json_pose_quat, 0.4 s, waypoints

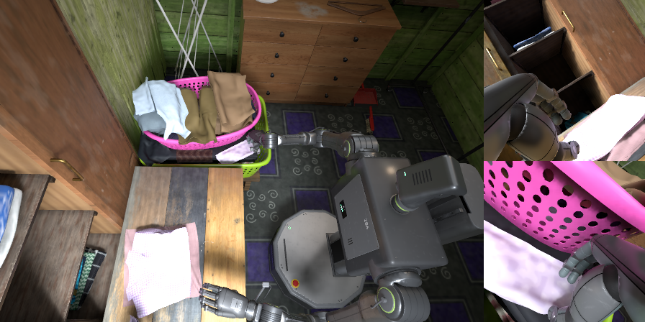R 436 -573 303, 0 -3 -100, 40 -91 3, 48, tips 18 23 148, 25 89 149, 4 88 149, -15 89 145, -33 91 130. L 650 213 486, 64 -25 -73, -71 18 -68, 37, tips 18 -28 148, 25 -83 149, 5 -83 149, -15 -83 145, -33 -85 130. Camera 624 276 1616, -8 -49 -87, -100 2 8
{"right": {"position": [0.436, -0.573, 0.303], "rotation": [0.014, 0.978, 0.206, -0.002], "gripper": 0.048, "thumb": [0.018, 0.023, 0.148], "index": [0.025, 0.089, 0.149], "middle": [0.004, 0.088, 0.149], "ring": [-0.015, 0.089, 0.145], "little": [-0.033, 0.091, 0.130]}, "left": {"position": [0.650, 0.213, 0.486], "rotation": [0.193, -0.559, 0.743, -0.313], "gripper": 0.037, "thumb": [0.018, -0.028, 0.148], "index": [0.025, -0.083, 0.149], "middle": [0.005, -0.083, 0.149], "ring": [-0.015, -0.083, 0.145], "little": [-0.033, -0.085, 0.130]}}

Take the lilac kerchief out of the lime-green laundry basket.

{"right": {"position": [0.439, -0.581, 0.279], "rotation": [0.003, 0.978, 0.206, -0.002], "thumb": [0.018, 0.022, 0.148], "middle": [0.004, 0.089, 0.150]}, "left": {"position": [0.650, 0.214, 0.486], "rotation": [0.192, -0.559, 0.743, -0.313], "thumb": [0.018, -0.029, 0.148]}}
